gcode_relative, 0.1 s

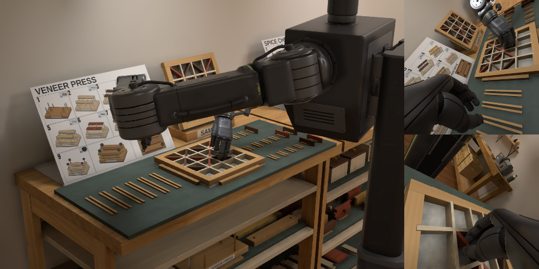R 444 -179 39, 12 14 -98, -54 84 5, 2, tips 12 32 105, 18 47 105, 3 46 104, -8 33 56, -18 33 51. L 519 108 164, 0 0 -100, -49 87 0, 13, tips 13 -27 105, 20 -52 106, 5 -52 105, -8 -34 56, -18 -33 50. Base. Camera -320 1216 705, 48 -80 -35, -86 -51 0

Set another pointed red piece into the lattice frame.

T1 G91 G1 X-0.1 Y0.1 Z-0.4 A0.0 B0.0 C0.0 S0.0
T2 G91 G1 X0.0 Y0.0 Z0.0 A0.0 B0.0 C0.0 S12.8
